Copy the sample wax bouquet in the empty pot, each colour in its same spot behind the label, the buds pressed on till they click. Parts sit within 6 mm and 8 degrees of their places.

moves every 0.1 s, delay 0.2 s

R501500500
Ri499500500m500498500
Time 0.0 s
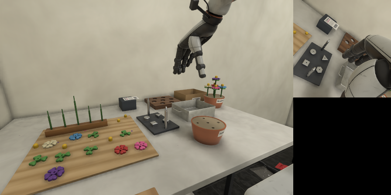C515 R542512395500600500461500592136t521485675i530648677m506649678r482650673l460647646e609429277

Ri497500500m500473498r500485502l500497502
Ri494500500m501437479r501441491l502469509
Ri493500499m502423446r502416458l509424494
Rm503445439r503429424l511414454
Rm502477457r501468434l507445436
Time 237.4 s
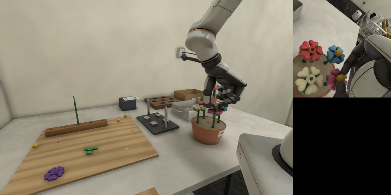C515 R569549378493600494595508529008t524545655i525585656m509564589r486561580l469560572e580414299

Rm500498510r500498505l501497508
Rm500500508r500496506
Rr500499506l500500504
Rr500498504l501500503
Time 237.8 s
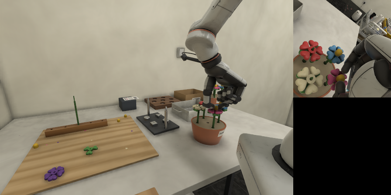C515 R569549378493600494595508529008t525545655i525588656m509561599r486559587l469557578e580414299

Rm499500502r500500503
R500499500
R500493500l500499501
R498487501t500497500i500503500
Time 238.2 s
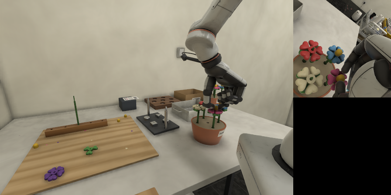C515 R569549378493600494595508529009t525545655i525589656m509562604r486556593l470556584e580414299

R491480504500498500500
R482476509500495500500
R469483517501491500500
R457495522501488500500
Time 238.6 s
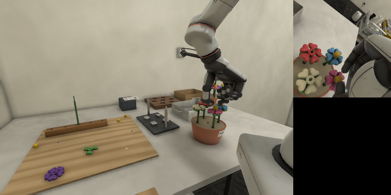C515 R567543379493600494595508530012t525543654i525591656m508561605r486557593l469555585e582414296

R452501524500487500500
R451501525501487500500
R453500525501487501500
R453500524501487501500
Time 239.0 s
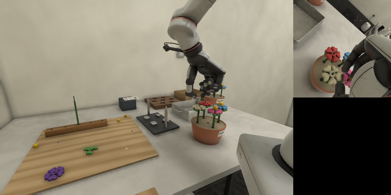C515 R550539387495600494589507545013t524542655i525592656m508561605r486557593l469555585e577414303

R453500524502487501500
R453501524502487501500
R453502524501487501500
R453504525501487501500
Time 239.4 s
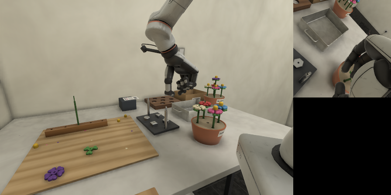C515 R530539397497600495579505561013t524542655i525592656m508561605r486557593l469555585e567417313

R453507524502487501500
R453510524502486502500
R455514523502486502500
R456517523502486501500
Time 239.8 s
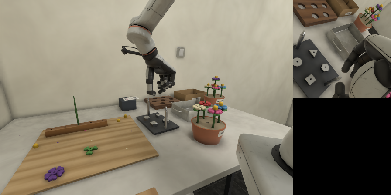C515 R509541407499600495566504575013t524542655i525592656m508561605r486557593l469555585e555421322

R457521522502486501500
R457524521502486501500
R460528520502487502500
R461530520502487502500
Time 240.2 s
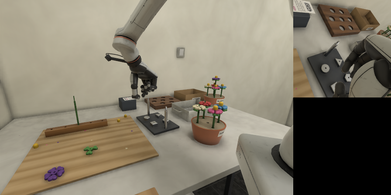C515 R489548417500600496548503588013t524542655i525592656m508561605r486557593l469555585e544429330

R463531519502487501500
R463531518502487501500
R466530517502488502500
R470527515503489502500
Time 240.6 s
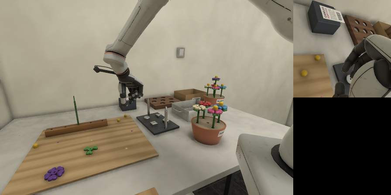C515 R471561426501600497530502595013t525542655i525592656m508561605r486557593l469555585e532441338

R479519511502492502500
R487511506502495501500
R495504503
hold
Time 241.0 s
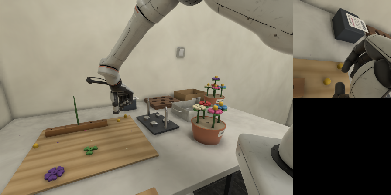C515 R458572432501600499515501599013t525542655i525592656m508561605r486557593l469555585e525453344

hold
R501500500500500501500
hold
R500503499
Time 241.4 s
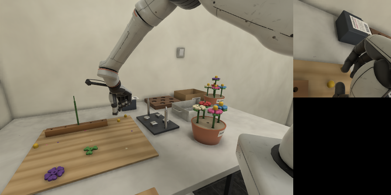C515 R456574433501600500513500599013t525542655i525592656m508561605r486557593l469555585e524454344

R500509499
R501518499
R501526499
R501526499
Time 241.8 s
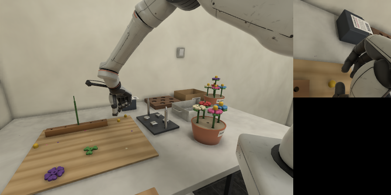C515 R456576433500600500513500599013t525542655i525592656m508561605r486557593l469555585e524455345

R501518499
R501508500
hold
R500499499
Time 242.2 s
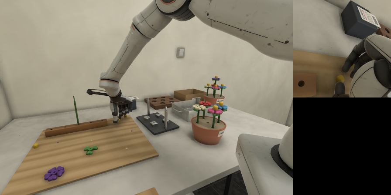C515 R456586433500600500513500599013t525542655i525592656m508561605r486557593l469555585e521461347

R500499499t500505500i500497500
Rt500507500i500495500
Rt500506500
Ri500495500
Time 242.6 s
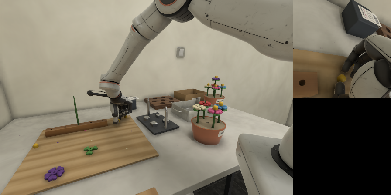C515 R456587433500600500513500599012t525543655i525591656m508561605r486557593l469555585e521461347

Ri501495500
Rt500501500i501495500
Rt500498500i500499500
Rt500500499i500498499m500501499r500501499l501500499
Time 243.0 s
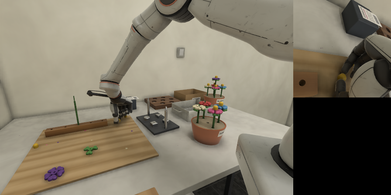C515 R456587433500600500513500599003t525549655i525586657m508561605r486557593l469555585e521461347

Rt500502498i500497498m501500495r500500496l501501496
hold
Rt500504499i500496499m500500495r500500496l501501496
Rm500500495r500500496l501501496
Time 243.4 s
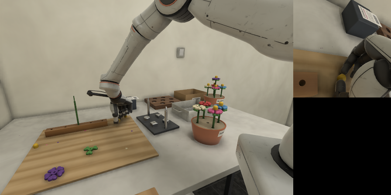C515 R456587433500600500513500599004t525548654i526584657m509562603r486557592l470556583e521461347

Rr500500496
Rt501504499m500500496r500501496l500501497
Rm500500496r500501497l500501497
R501498499
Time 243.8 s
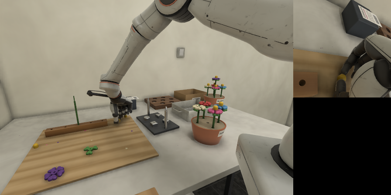C515 R456587433500600500513500599002t524549654i525583657m509562597r486557586l470557578e521461347

Ri501496498m500501497r499502498l500501498
R501498499
hold
Rm500501500r500501499
